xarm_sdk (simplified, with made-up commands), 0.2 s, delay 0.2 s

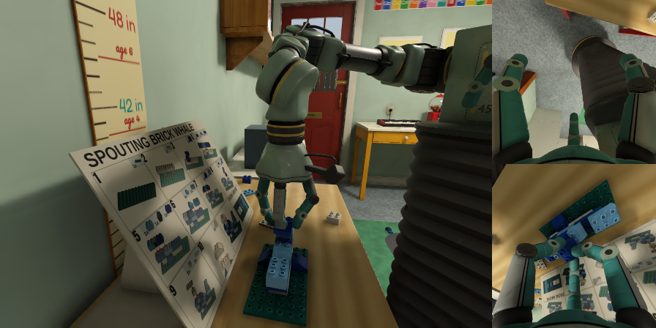R 562 -114 110, -4 -3 -100, 97 -24 -3, 18, tips 0 -24 146, 3 2 138, -20 13 146. L 345 114 325, 0 0 -100, 10 -100 0, 142, tips 0 82 147, 71 -41 147, -71 -41 147. Base. Camera 806 230 334, -43 -86 -27, -90 44 0
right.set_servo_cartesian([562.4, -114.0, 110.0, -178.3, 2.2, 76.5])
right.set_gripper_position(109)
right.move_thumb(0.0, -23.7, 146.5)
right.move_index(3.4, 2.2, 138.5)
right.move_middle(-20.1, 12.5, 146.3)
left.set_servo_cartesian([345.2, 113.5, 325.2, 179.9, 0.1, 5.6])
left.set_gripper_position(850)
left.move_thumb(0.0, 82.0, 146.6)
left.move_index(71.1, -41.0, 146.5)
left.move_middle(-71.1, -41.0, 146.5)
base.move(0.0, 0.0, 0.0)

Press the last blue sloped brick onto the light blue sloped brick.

right.set_servo_cartesian([561.6, -114.6, 91.3, -178.3, 2.0, 78.4])
right.set_gripper_position(17)
right.move_thumb(0.0, -8.1, 139.8)
right.move_index(3.2, 2.0, 138.3)
right.move_middle(-7.5, -7.5, 136.2)
left.set_servo_cartesian([345.3, 113.7, 325.2, 179.8, 0.1, 5.6])
base.move(0.0, 0.1, 0.0)
